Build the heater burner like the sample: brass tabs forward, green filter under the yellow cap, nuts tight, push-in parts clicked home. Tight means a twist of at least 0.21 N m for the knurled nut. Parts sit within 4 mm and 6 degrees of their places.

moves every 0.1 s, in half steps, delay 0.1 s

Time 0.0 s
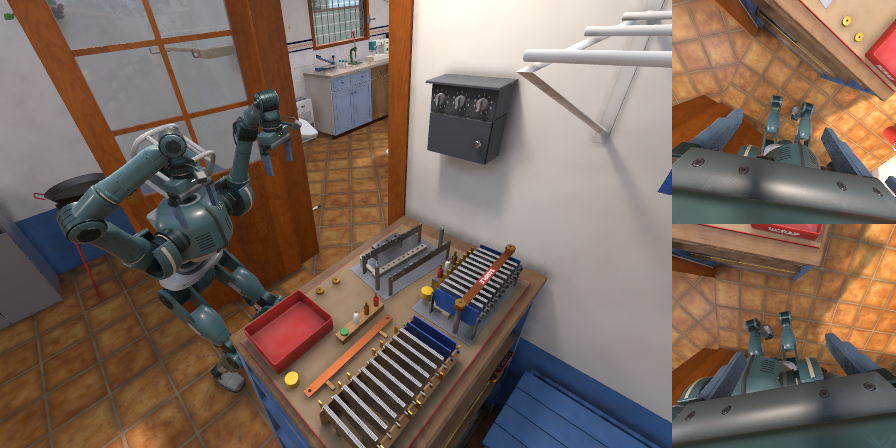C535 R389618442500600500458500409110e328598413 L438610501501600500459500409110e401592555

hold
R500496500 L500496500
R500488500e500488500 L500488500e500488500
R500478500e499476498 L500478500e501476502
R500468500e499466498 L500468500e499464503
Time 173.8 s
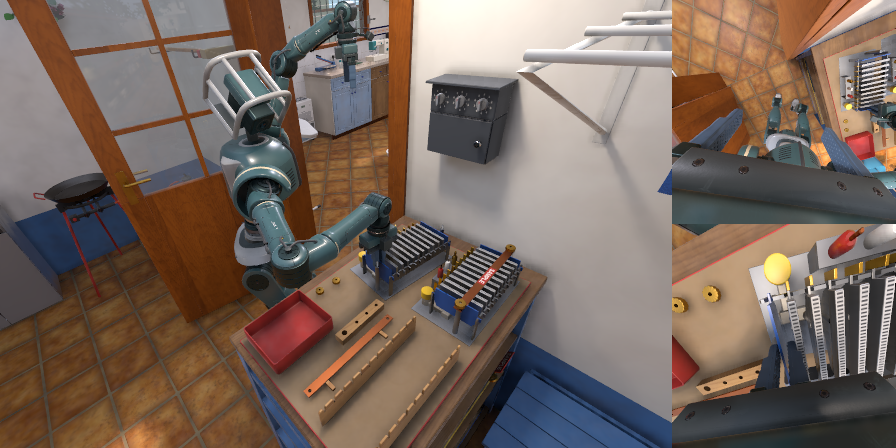C535 R515672437500600499583500556012e460620385 L503561558501600500515500401110e443543583

hold
hold
hold
hold
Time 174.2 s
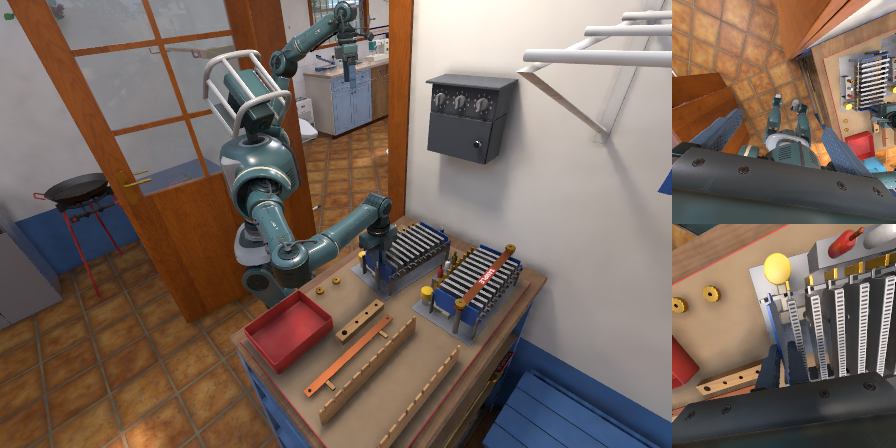C535 R515672437500600499583500556012e460620385 L503561558501600500515500401110e443543583

R500478500
R499456499
R497434494500496500500
R493424484500488500519
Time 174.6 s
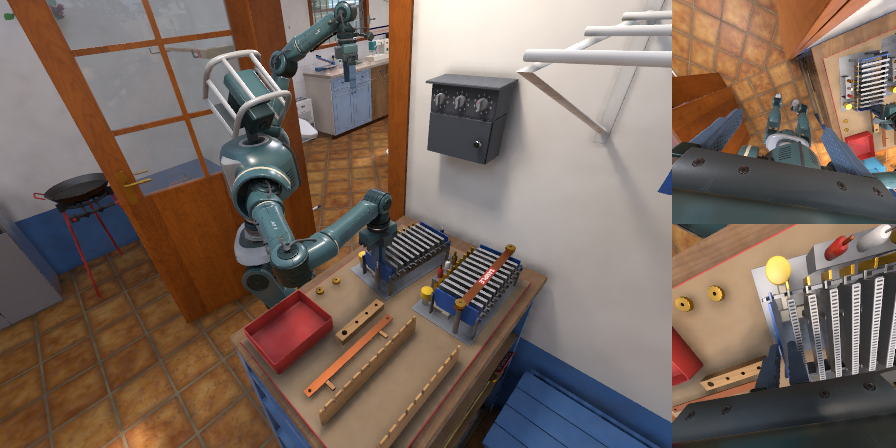C535 R515665437500600499582500557012e460618385 L503561558501600500515500401110e443543583

R482444456500466500500
R469476429500442500500
R462502416500432500500
R462518414500430500500
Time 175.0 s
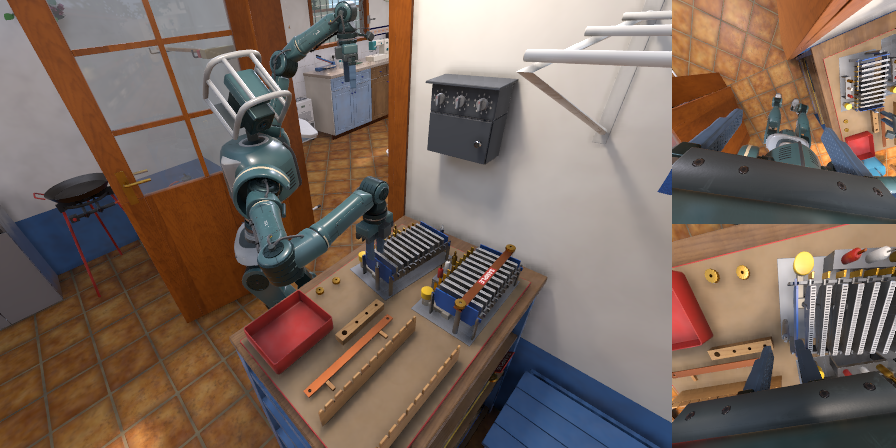C535 R511656427500600499566500575031e452615382 L503561558500600500515500401110e443543583

R462524411500428500500
R464524412500428500500
R462524411500426500500
R462524414500428500500e434480504
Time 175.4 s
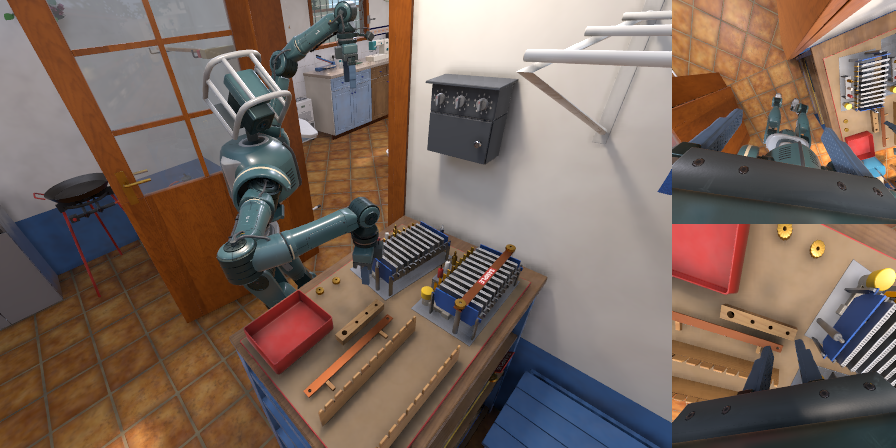C535 R503660408501600500519500598031e433608379 L503561558500600500515500401110e443543583

R464524412500428500500e443488505
R464524412500428500500
R465522416499432499500
R468520425499438499500
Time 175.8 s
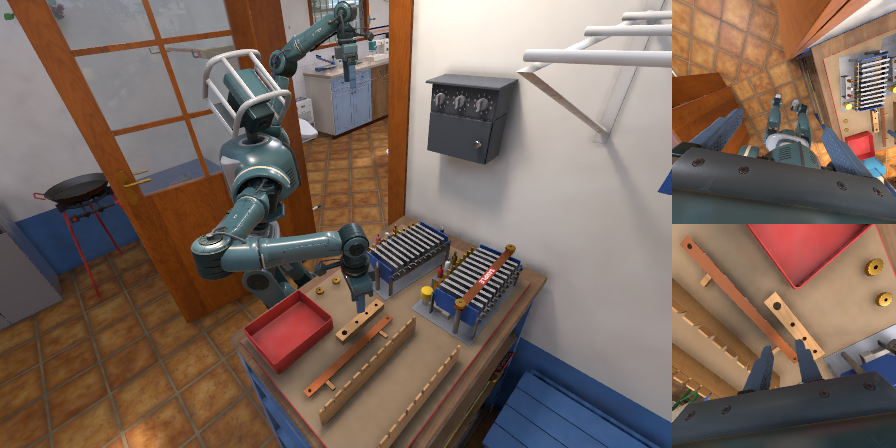C535 R494666386500600500459500591031e418604381 L503561558500600500515500401110e443542583

R476514445500452500500
R485510465500468500500
R493504482500484500500
hold
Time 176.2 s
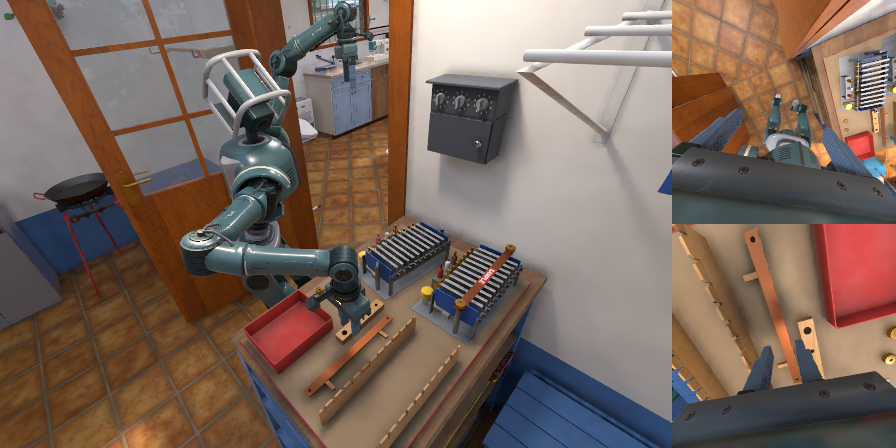C535 R490669375500600500433500574031e415603382 L503561558501600500515500401110e443542583

hold
hold
hold
hold
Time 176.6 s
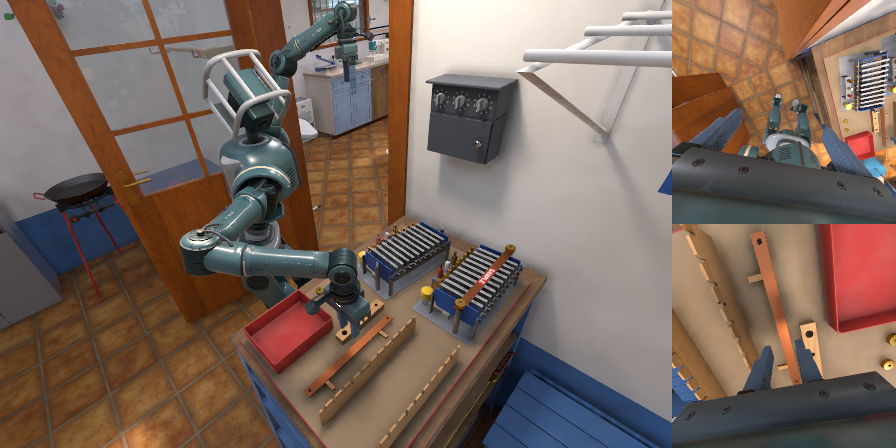C535 R490669375500600500433500574031e416603382 L503561558501600500515500401110e443542583

hold
R500502503
hold
R500500500
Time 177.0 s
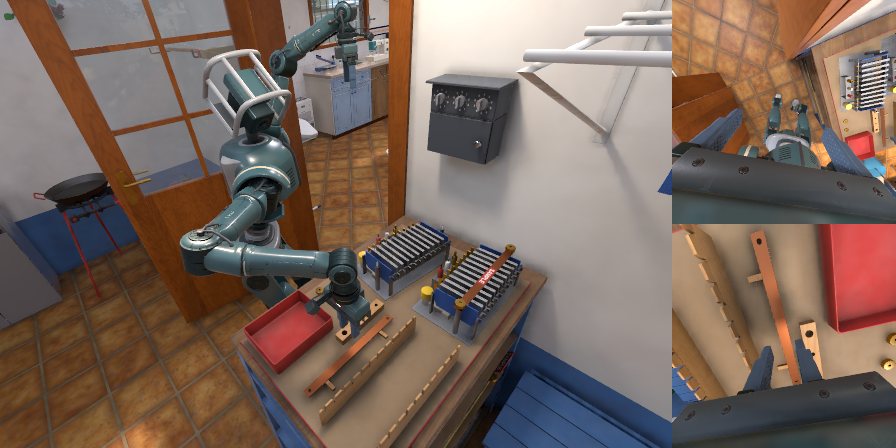C535 R490669375500600500433500574031e416603382 L503561558501600500515500401110e443542583

hold
hold
hold
hold
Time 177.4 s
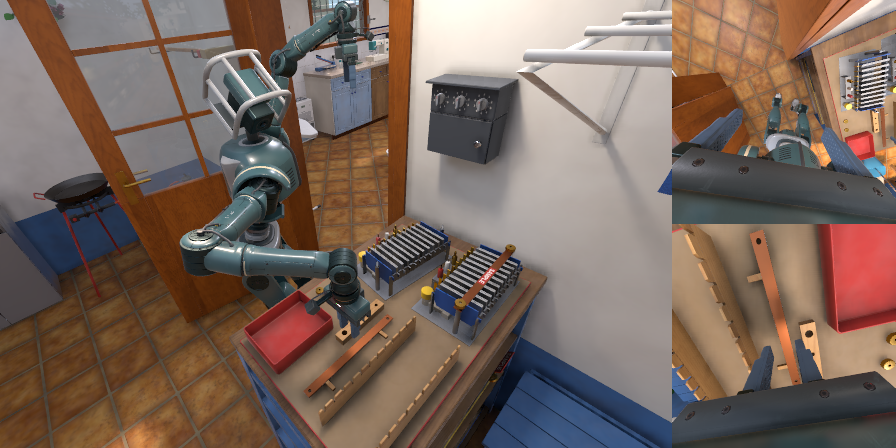C535 R490669375500600500433500574031e416603382 L503561558501600501515500401110e443542583

hold
hold
hold
hold
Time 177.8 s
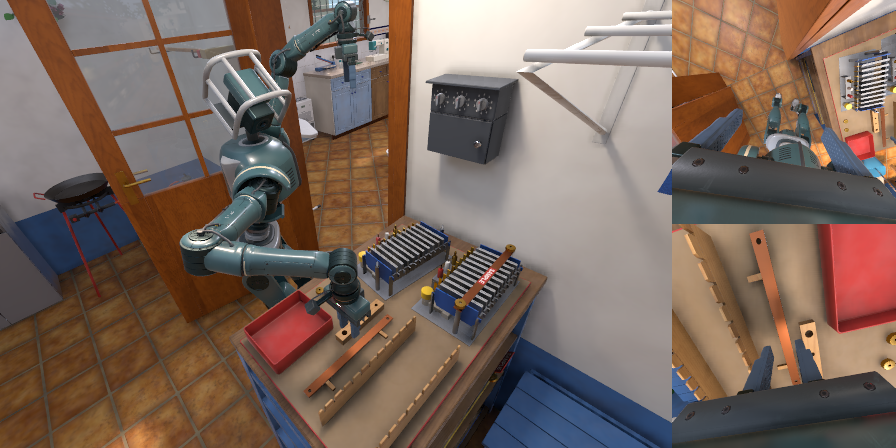C535 R490669375500600500433500574031e416603382 L503561558501600501515500401110e443542583

hold
hold
hold
R500522497497498500500
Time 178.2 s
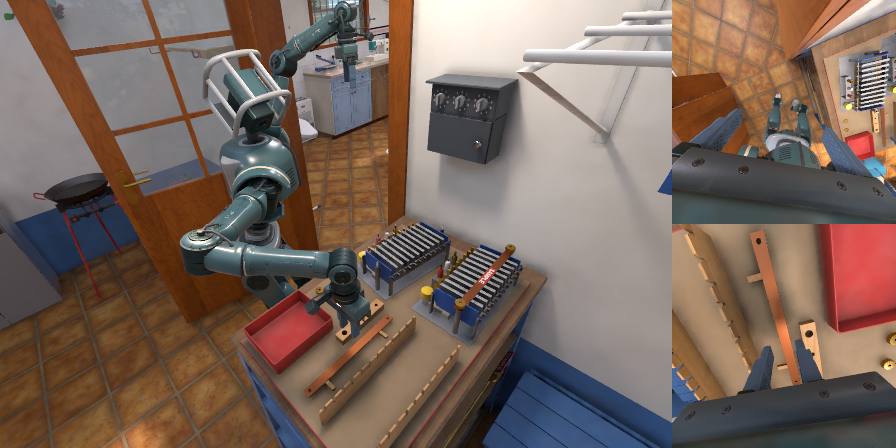C535 R490669375500600500433500574031e416603382 L503561558501600500515500401110e443542583

R501544493
R503560494499498501500
R501566496
R500566500e516512496
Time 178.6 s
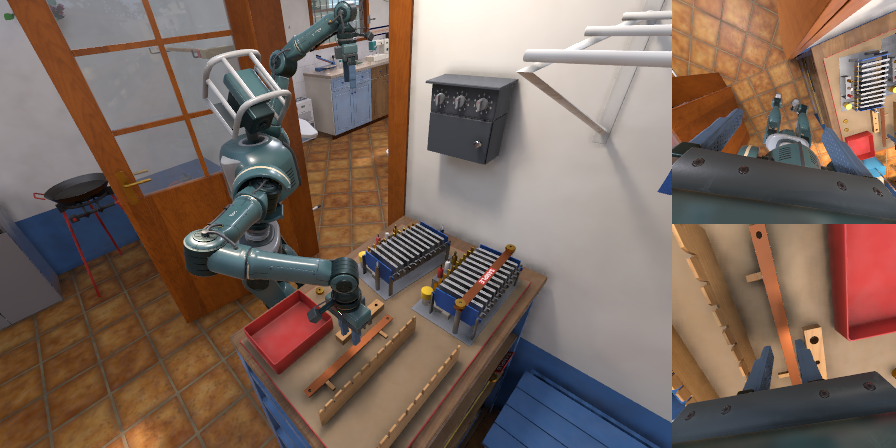C535 R490679374499600499432500573031e419603381 L503561558501600500515500401110e443542583

R500558500
R500540500
R500524500
R500510500
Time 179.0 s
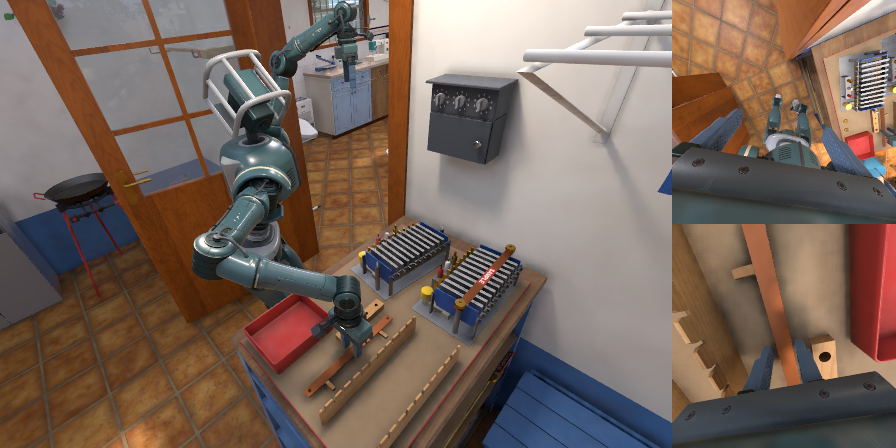C535 R490690374499600499432500573031e422605380 L503561558501600500515500401110e443542583

hold
hold
R500500500500502500469
hold
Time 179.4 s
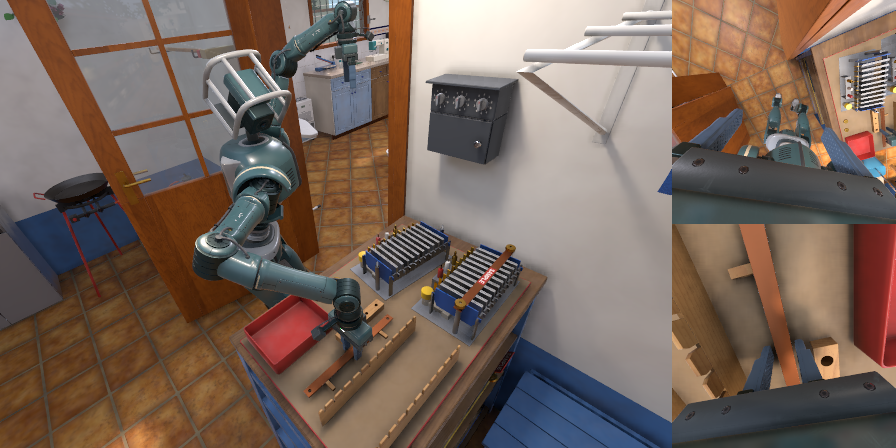C535 R490691374499600499432500573031e422605380 L503561558501600500515500401110e443542583

R500500500500500500500
hold
hold
hold
hold
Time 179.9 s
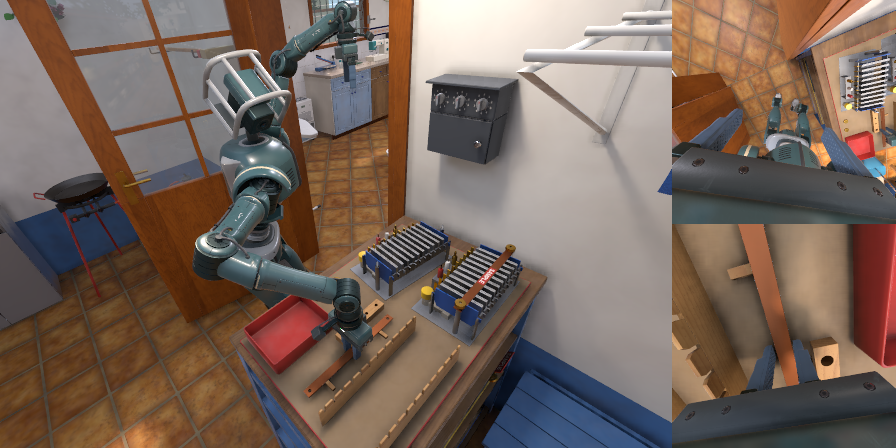C535 R490691374499600499432500573022e422605380 L503561558501600501515500401110e443542583

hold
hold
hold
R501478501
R503452503
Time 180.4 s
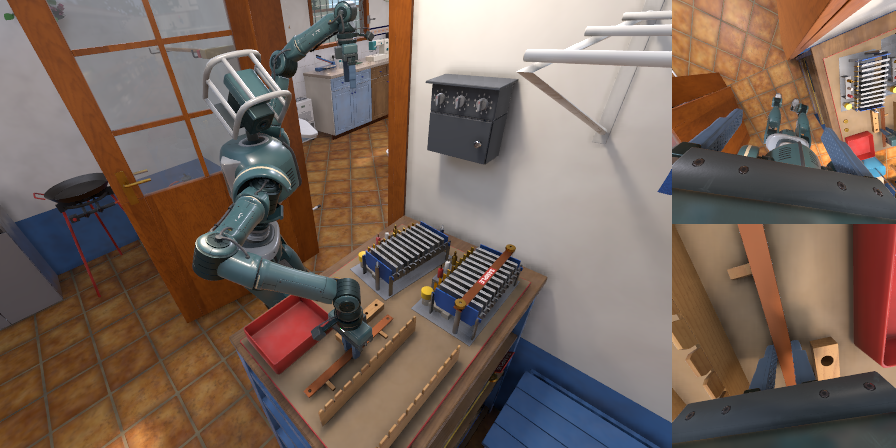C535 R490689374499600499432500573022e421605380 L503561557500600501515500401110e443542583

R507428510
R514414523
R528418540500502500500e504506499
R541430555500504500500e525514494
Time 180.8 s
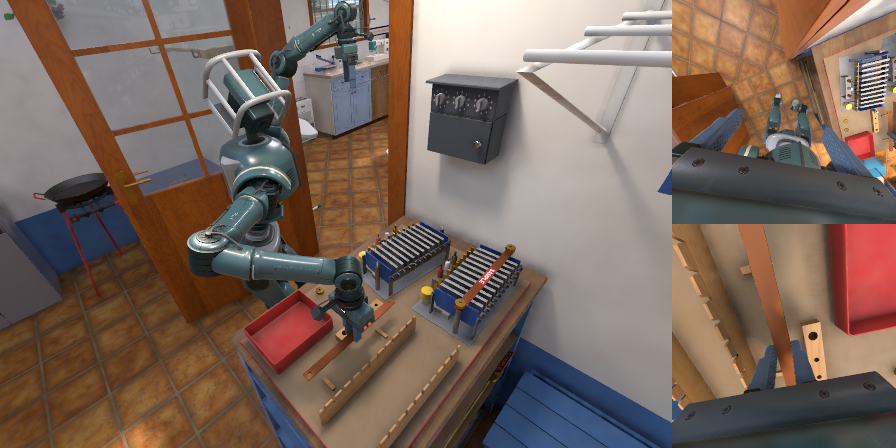C535 R493672379500600499433501574022e419604381 L503561558501600501515500401110e443543583

R551450568500504500500e545520492
R555468578500504500500
R559480582500504500500
R560488584500504500500
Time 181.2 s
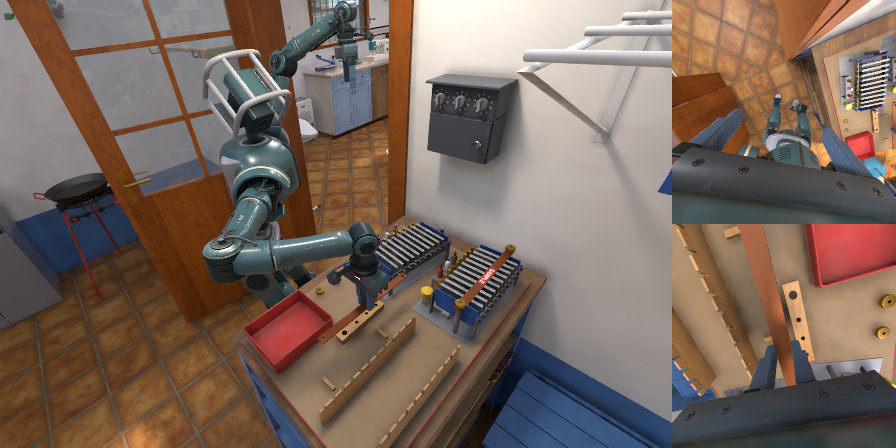C535 R505664396500600498435501576022e432608379 L503561557501600501515500401110e443542583

R560490584500504500500
R560490584501504499500
R560490584501506499500
R560490584
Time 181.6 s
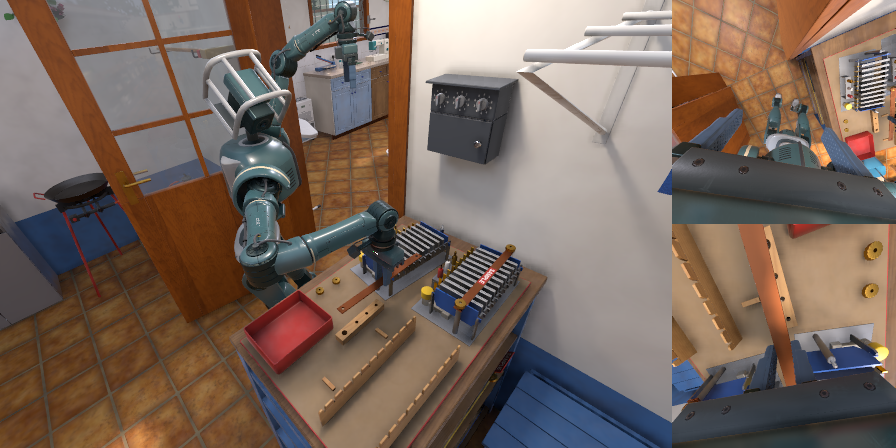C535 R518663414500600499439501579022e451614382 L503561558501600501515500401110e443542583

R563490584500504500500
R560490584500506500500
R559490582
R559490582501504499500
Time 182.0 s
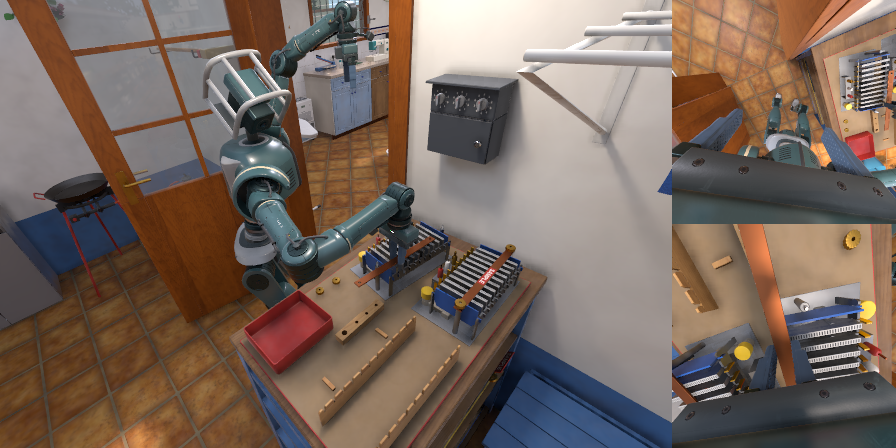C535 R531661433499600499441500581022e471620391 L503561558501600501515500401110e443542583

R558492578501504499500
R552494572500504497500e563502550
R538498553499504499500e544498538
R525502534e531498528
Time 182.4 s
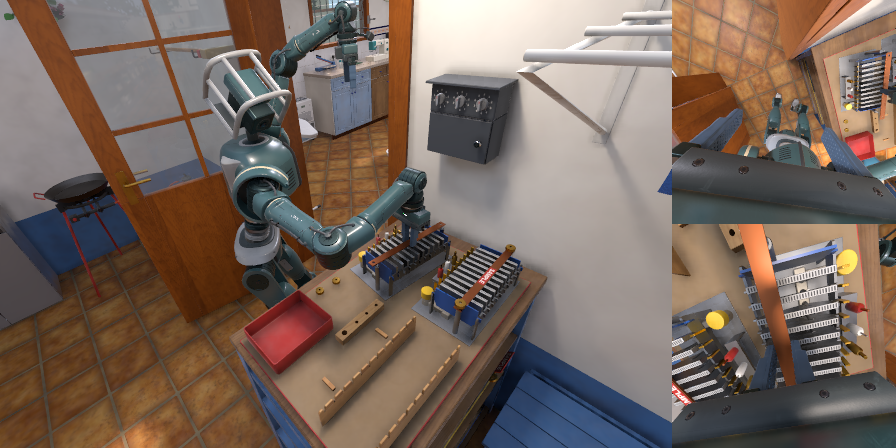C535 R542660449500600499444501583022e485621402 L503561558500600501515501401110e442542583

R511504517
hold
hold
hold
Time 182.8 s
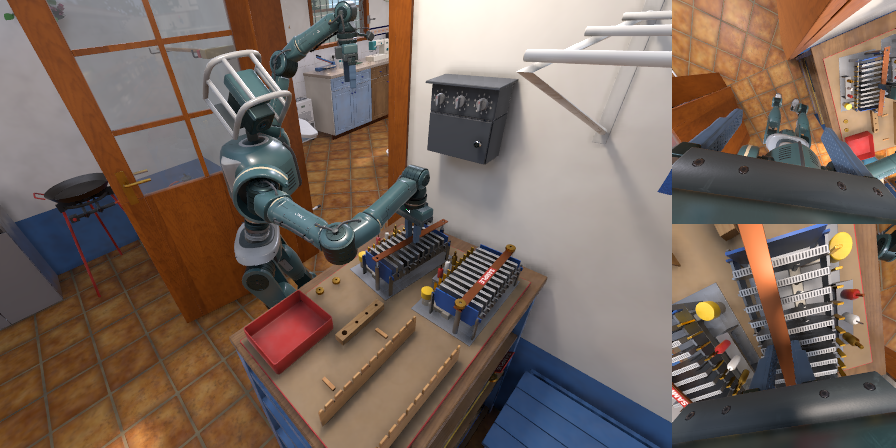C535 R543660451500600499444501583022e487621404 L503561557501600501515500401110e443543583

R500498500
hold
R500504500
R499512499503500500500
R500518497
R501516499
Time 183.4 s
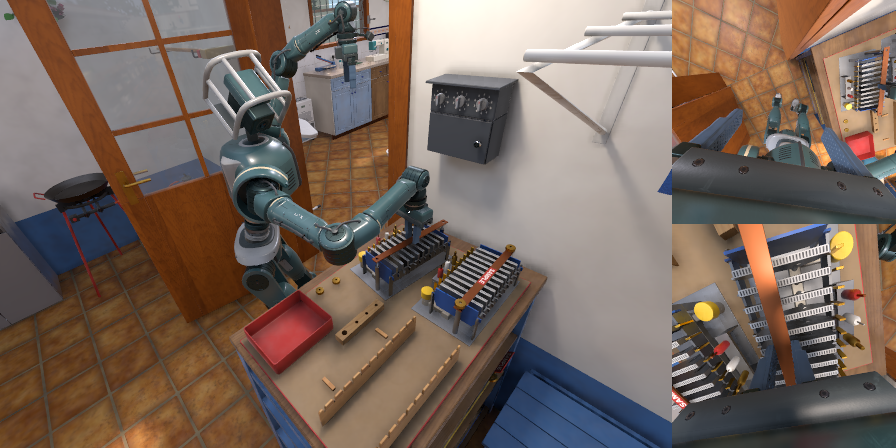C535 R543662451500600500444500583022e486622403 L503561558501600500515500401110e443543583

R500512500
hold
hold
hold
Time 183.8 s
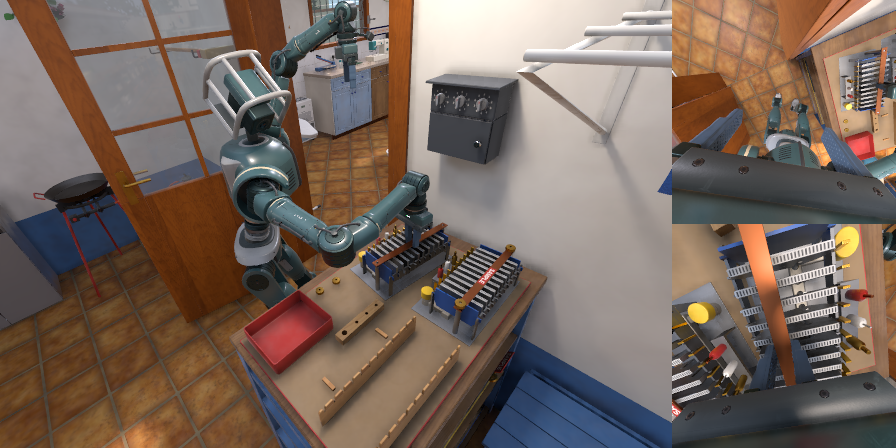C535 R543664450500600500444500583022e486623403 L503561558501600500515500401110e443543583

R500504500
R500508500
R500512500
R500510500
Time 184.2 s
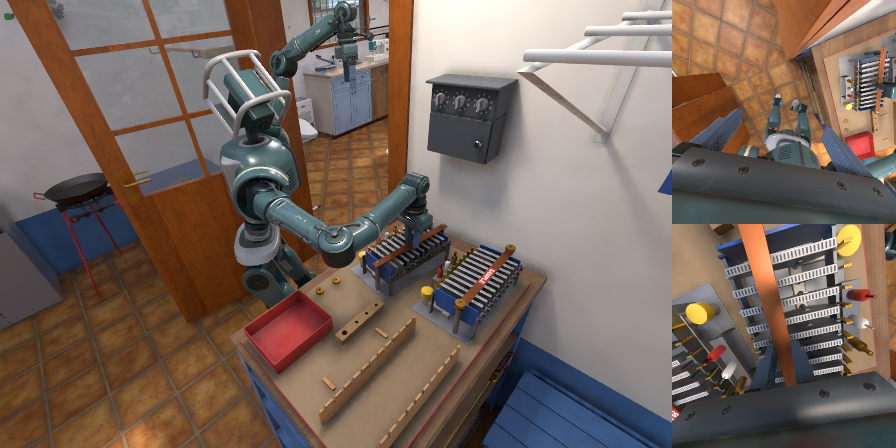C535 R543666450500600500444500583022e486623403 L503561558501600500515500401110e443543583

hold
hold
hold
R500502500500500500510
R500502500500500500505
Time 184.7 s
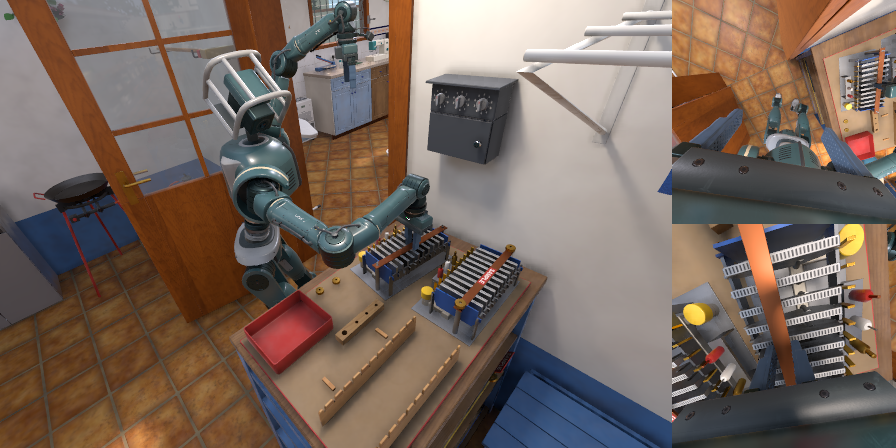C535 R543667450500600500444500583022e486623403 L503561558501600500515500401110e443543583

hold
hold
hold
hold
R497476500500498500500
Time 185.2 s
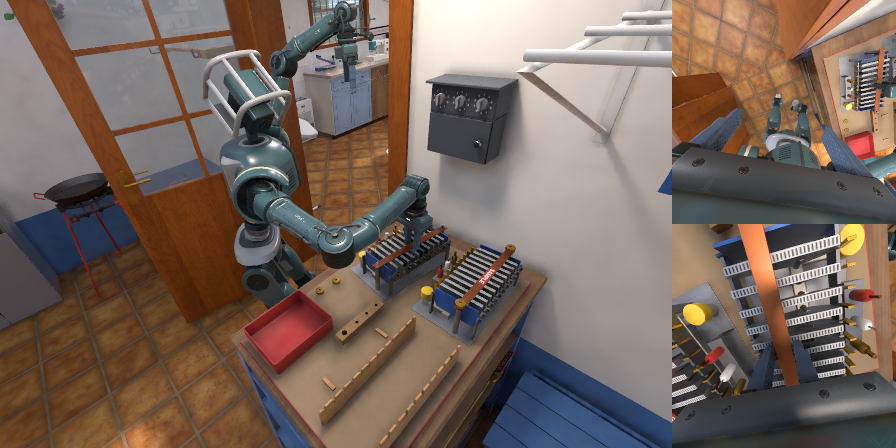C535 R543667450500600500444500583027e486623403 L503561558501600500515500401110e443543583

R493450499500492500500
R480432491500476500500
R463428483500456500514
R449452474500438500500
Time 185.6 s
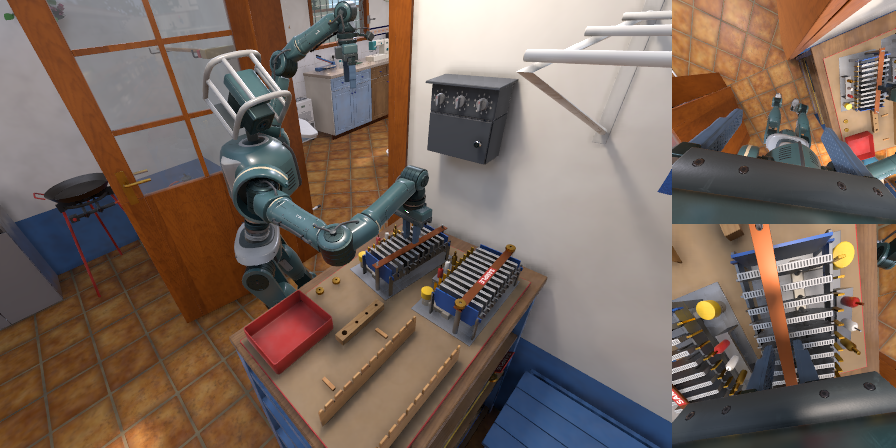C535 R540656449500600500434500575027e484619401 L503561558500600500515500401110e443543583

R439482470500428500500
R437506470500424500500
R437516470500422500500
R438520471499424501500
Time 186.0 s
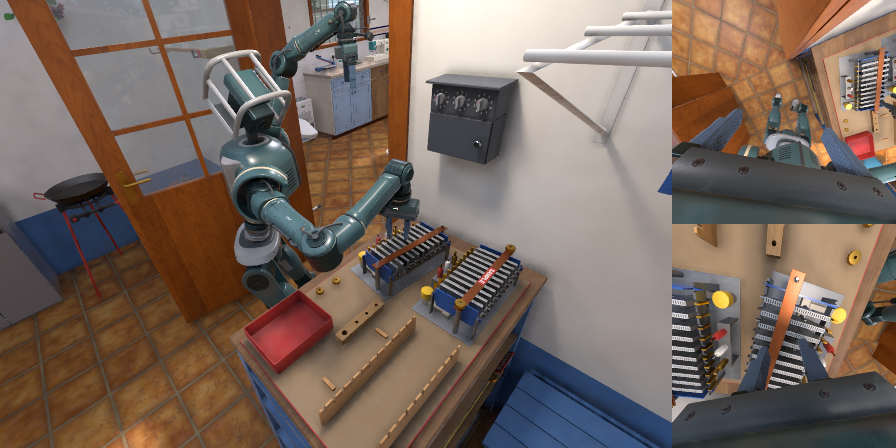C535 R527652443501600500404501529041e473618392 L503561558500600500515500401110e443543583

R437522470499424501500
R437520470501422501500
R437520470501422501500
R438520469500424500500
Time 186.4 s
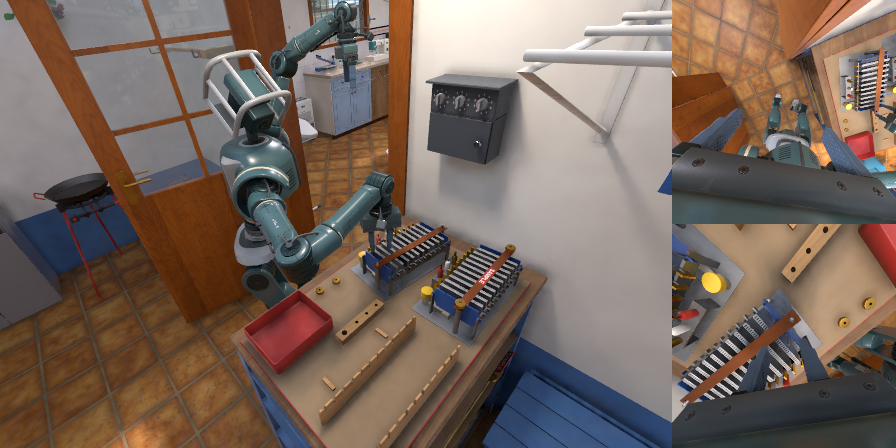C535 R515656437500600500402500478041e462617386 L503561558500600500515500401110e443543583

R437520470499422501500
R438520471499422501500
R438520471500422500500
R438522469501424501500
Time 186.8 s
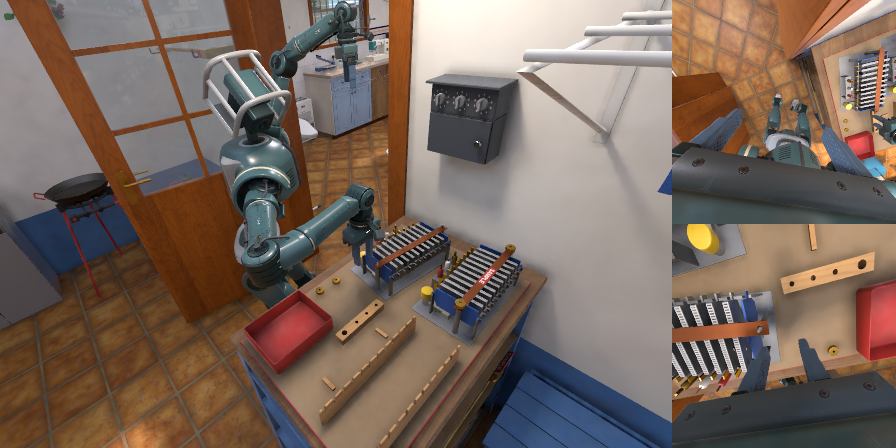C535 R500661429500600499436500423041e440611380 L503561558500600500515500401110e443543583

R438524469501424501500e414472498
R441528471500426500500e419478504
R448534476500434500500
R460536483500452500500
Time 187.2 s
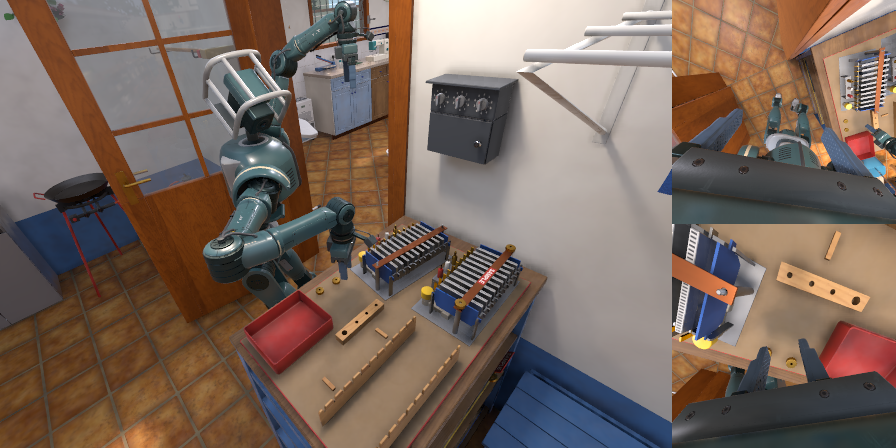C535 R488666423500600500481500402041e426606380 L503561557500600500515500401110e443542583

R477534489500472500500
R492520494500488500500
hold
R500500500
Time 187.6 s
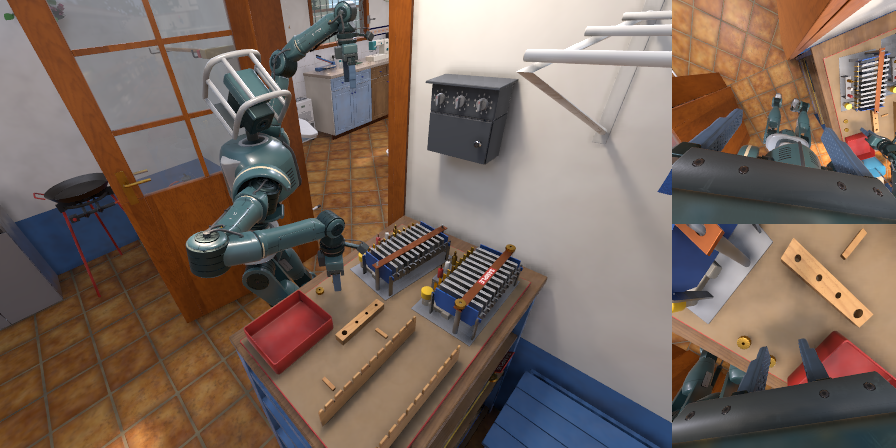C535 R482673420500600500506500400041e419603381 L503561558501600500515500401110e443542583

hold
hold
B500505500
B500512500
B500520500
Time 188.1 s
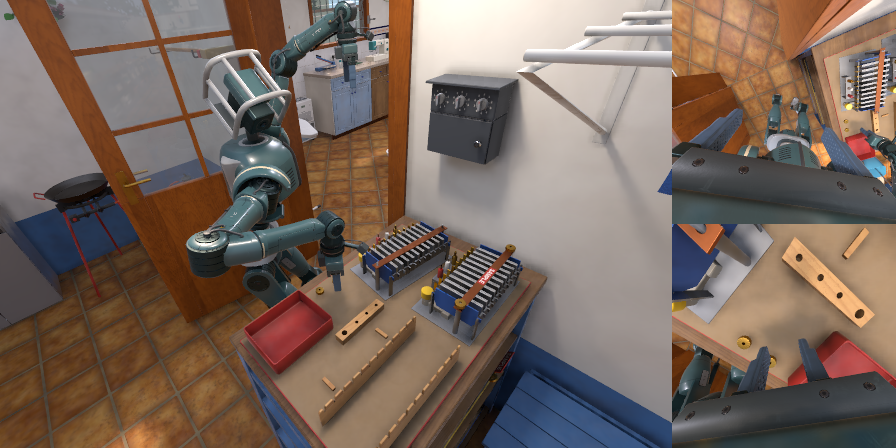C535 R482673422500600500506500400041e419603383 L503561559500600501515501401110e442542585

B501526500
B501530500
B501530500
B501527500
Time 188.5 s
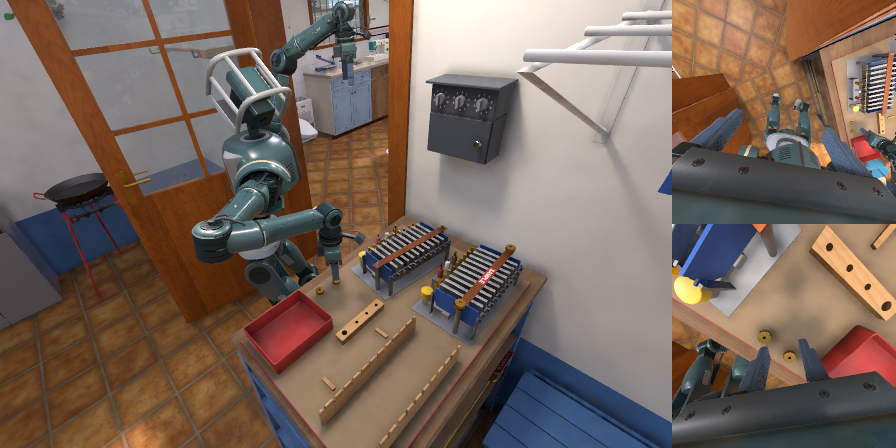C535 R481673433500600500506500400041e418603392 L502561570501600501515500401110e441542594

B500521500
B500513500
B500505500
hold
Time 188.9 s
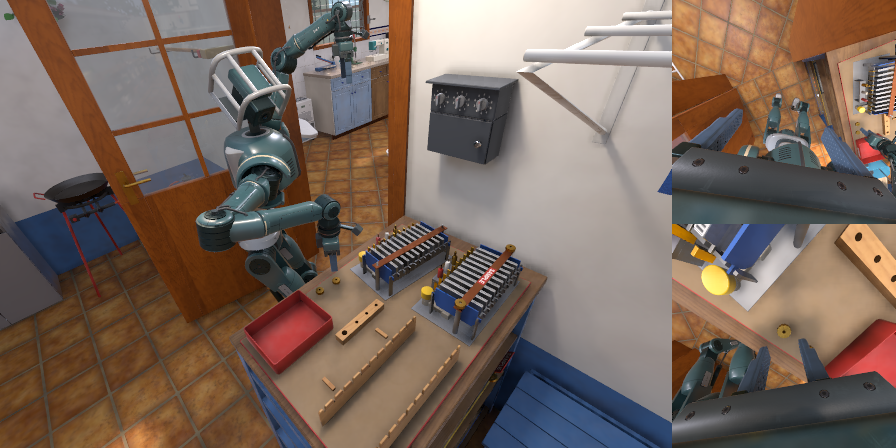C535 R479673441500600500506500400041e416603402 L501561579501600500515500401110e440542604

hold
hold
hold
R500514500
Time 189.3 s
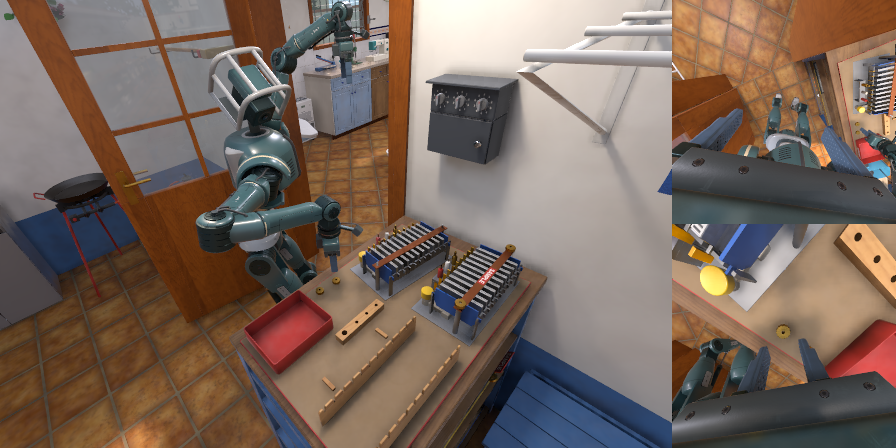C535 R480673440500600500506500400041e416603401 L501561578501600500515500401110e440542604

R500532500
R500544500
R500548500500498500500
R499542499
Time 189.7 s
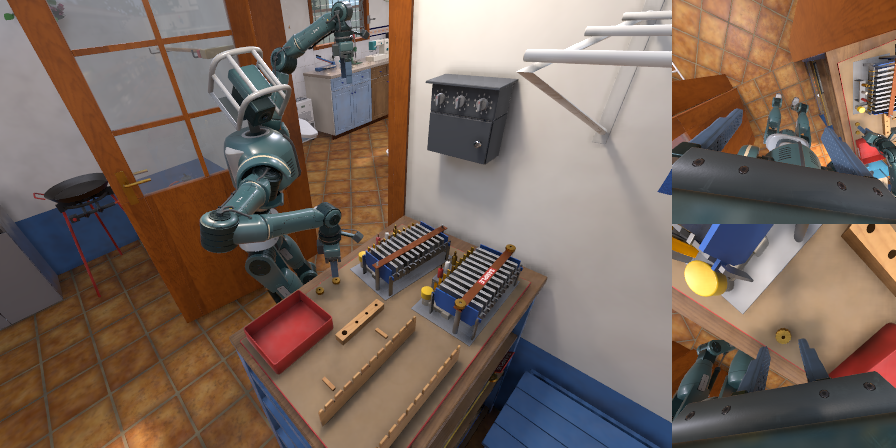C535 R479681441500600500506500400041e419604401 L501561578501600500515500401110e440542604

R499530499
R500514500
hold
R500500500
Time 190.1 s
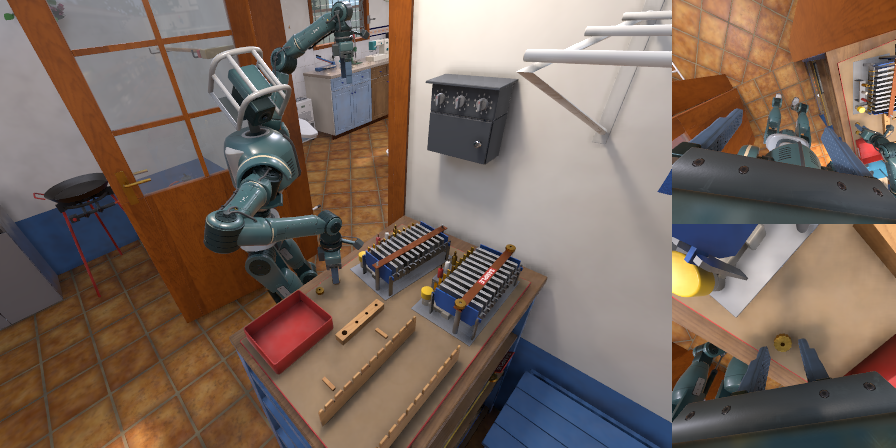C535 R479685440500600500507500400041e421604401 L501561578501600500515500401110e440542604

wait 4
R501500499
hold
hold
hold
R499514501499500501500
R499526504
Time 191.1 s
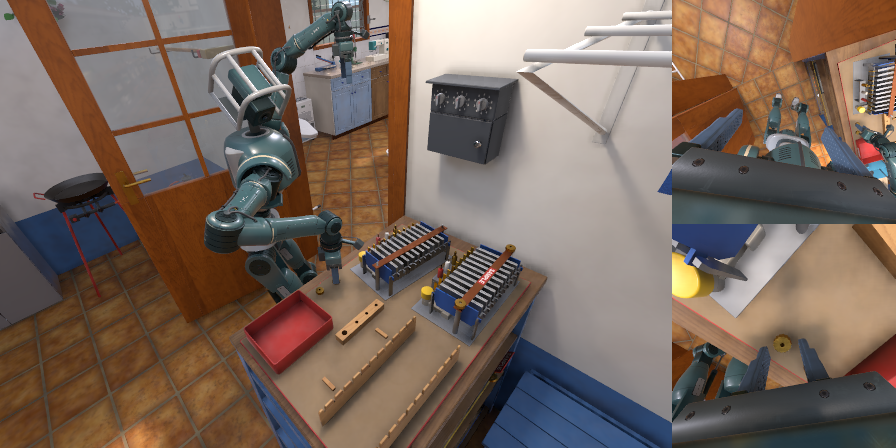C535 R480686440500600500507500400041e422604401 L501561578501600500515500401110e440542604

R500526503499500501500
R501518501
R500510500
hold
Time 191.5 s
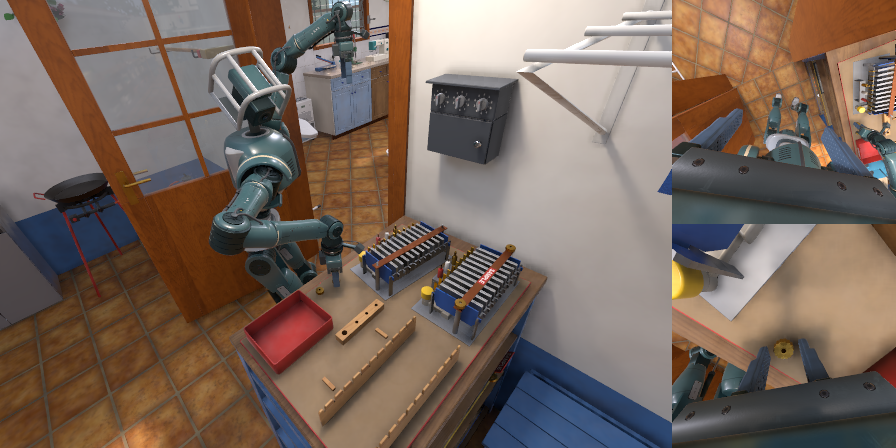C535 R479690441499600499507499400041e424605401 L501561578501600500515500401110e440542604

hold
R500500500500500500460
hold
hold
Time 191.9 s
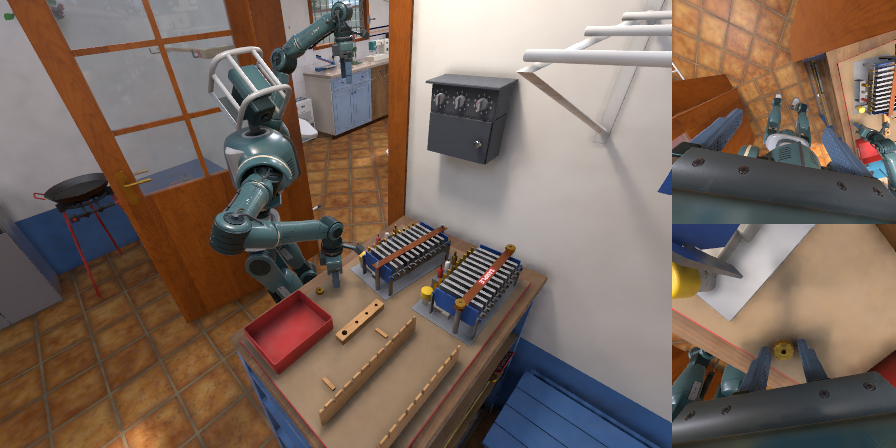C535 R479691441499600499507499400029e424605401 L501561578501600500515500401110e440542604

hold
hold
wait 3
R500476500
R500452500
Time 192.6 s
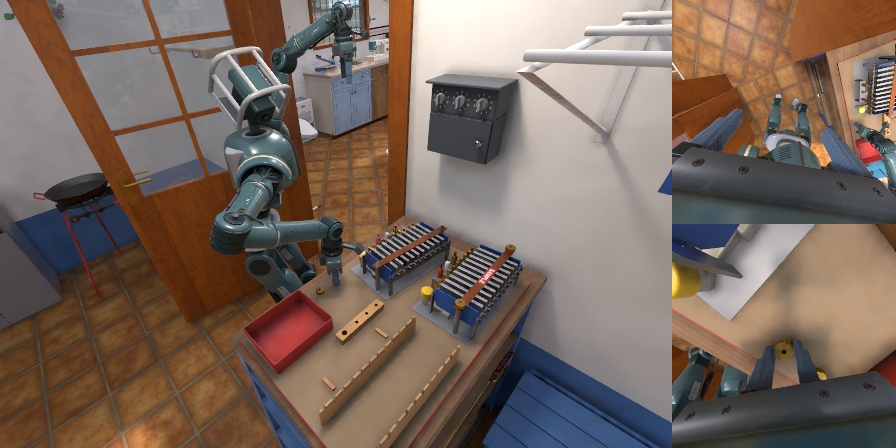C535 R479690441499600499507499400027e424605401 L501561578501600501515500401110e440542604

R508428497
R520414494e483506500
R538412487
R558418482
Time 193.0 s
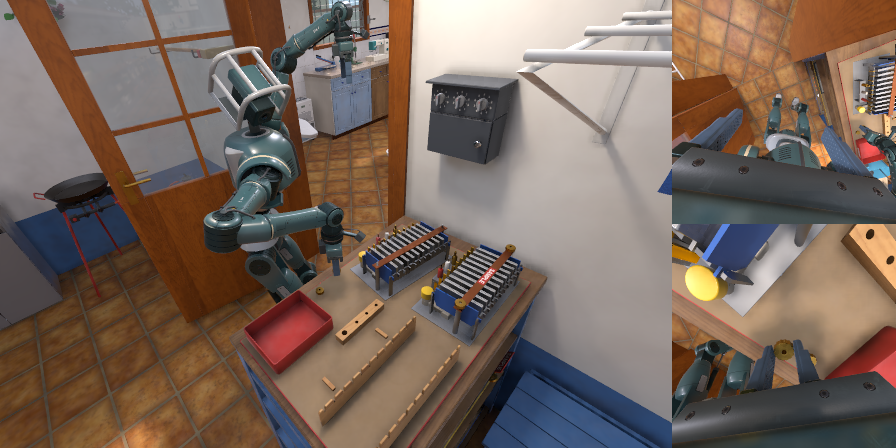C535 R483674440500600499506499400027e421605401 L501561578501600501515500401110e440542604

R576436478501500499500
R588452472
R589468471
R585478475
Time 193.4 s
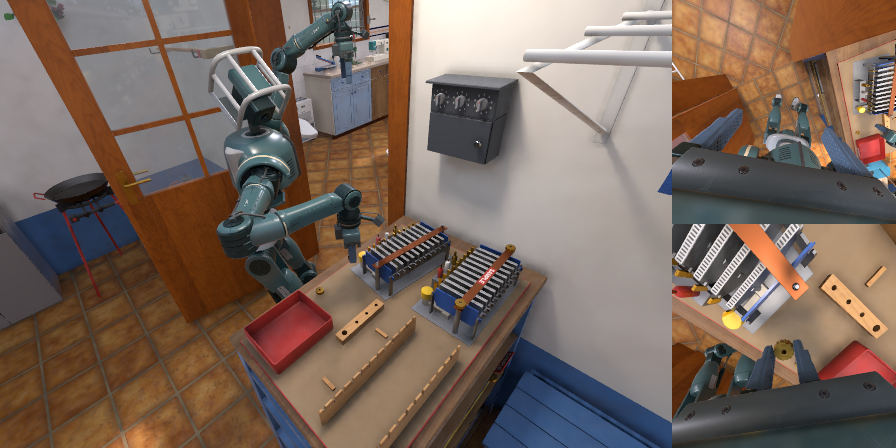C535 R497662436500600500506500400027e431608400 L501561578501600501515500401110e440542604

R565486481
R544490487
R521494493
hold
